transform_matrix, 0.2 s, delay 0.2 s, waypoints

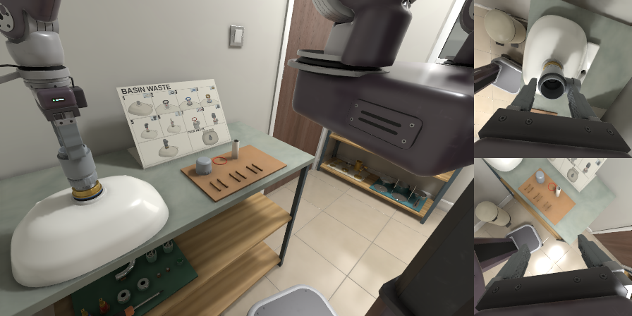R 318 -138 419, 26 35 -90, 94 -31 15, 94. L 315 591 234, 0 0 -100, 92 38 0, 62. Camera -181 443 458, 78 -37 -50, -39 -92 6
right matrix: 0.222 0.940 0.259 0.318 0.886 -0.306 0.348 -0.138 0.406 0.152 -0.901 0.419; gripper: 0.094
left matrix: -0.383 0.924 0.003 0.315 0.924 0.383 0.001 0.591 0.000 0.003 -1.000 0.234; gripper: 0.062

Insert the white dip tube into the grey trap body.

right matrix: 0.224 0.939 0.260 0.318 0.886 -0.308 0.347 -0.138 0.406 0.153 -0.901 0.419
left matrix: -0.394 0.919 0.005 0.325 0.919 0.394 0.006 0.564 0.003 0.006 -1.000 0.250; gripper: 0.070
